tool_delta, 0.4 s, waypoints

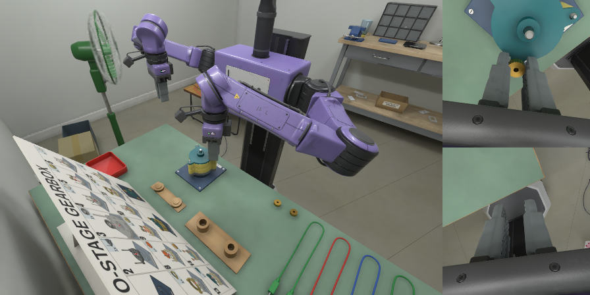R -202 349 700, 0 100 0, -53 0 85, 22. L -9 411 464, 0 100 0, 12 0 99, 19. Camera 501, 2 64 77, 100 -3 0

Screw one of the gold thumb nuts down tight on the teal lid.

R500499500 L500500501500500585490
